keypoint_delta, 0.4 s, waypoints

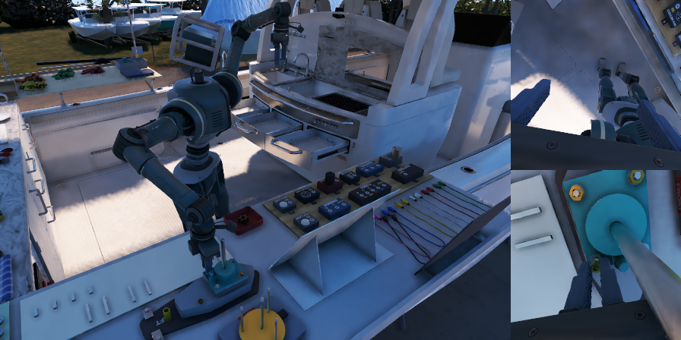R -150 762 720, 0 100 0, 53 0 -85, 12. L 115 330 1574, 0 100 0, -31 0 -95, 110. Base. Camera 865, 0 51 86, 100 0 0

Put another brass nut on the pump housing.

R500510500502499497497499504 L500500500 B500500500
